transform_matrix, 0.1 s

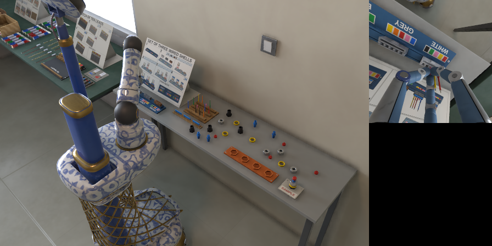R 429 409 843, 0 -1 -100, 1 100 -1, 2, tips 0 -9 146, 7 4 146, -8 5 146. Base. Camera -623 -1099 2099, 52 55 -66, 70 -72 -4
matrix: -1.000 0.011 0.002 0.429 0.011 1.000 -0.006 0.409 -0.002 -0.006 -1.000 0.843; gripper: 0.002; thumb: 0.000 -0.009 0.146; index: 0.007 0.004 0.146; middle: -0.008 0.005 0.146
base: 0.000 0.000 0.000

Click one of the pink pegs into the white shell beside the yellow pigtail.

matrix: -1.000 0.011 0.002 0.429 0.011 1.000 -0.006 0.409 -0.002 -0.006 -1.000 0.833; gripper: 0.000; thumb: 0.000 -0.001 0.142; index: -0.003 -0.002 0.140; middle: 0.002 -0.002 0.140
